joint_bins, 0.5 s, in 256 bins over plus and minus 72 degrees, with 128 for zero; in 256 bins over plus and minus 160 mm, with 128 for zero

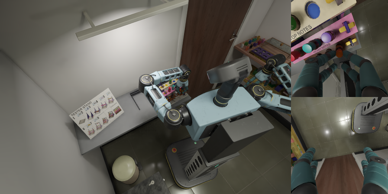R joints 107 133 -83 139 -83 112 97, 193 -453 214, 0 1 -100, 2 100 1, 112, tips 19 -66 131, 19 66 131, -19 66 131, -19 -66 131. L joints 94 19 -101 103 -88 80 -21, 400 3 110, -1 0 -100, -25 -97 0, 13, tips 19 14 132, 19 -15 131, -19 -13 130, -19 12 131. Torso joints 662. Base. Camera -241 421 1061, 58 -11 -81, -29 -95 -8

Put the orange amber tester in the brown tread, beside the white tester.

128 128 128 128 128 128 128 255 128 128 128 128 128 128 128 128 128 128 128 128 127 128 127 128 127 127 128 47 128 132 128 128 122 129 128 125 128 128 132 128 128 128 128 128
